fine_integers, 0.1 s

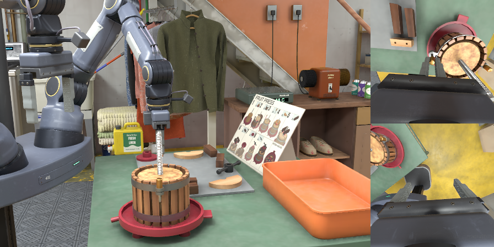R 380 -301 1154, 0 0 -100, 0 -100 0, 110. L 452 86 973, 0 0 -100, 50 -87 0, 14. Base. Camera 929 -1017 1314, -33 92 -22, 94 34 -2
38004,-30094,115402,-31415,-12,24,11000,45196,8581,97323,-30324,-8044,-40,1386,0,0,0

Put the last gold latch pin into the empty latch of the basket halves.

38010,-30095,115399,-31420,-11,24,11000,45195,8585,96214,-30355,-8050,9,0,-8,-19,-3
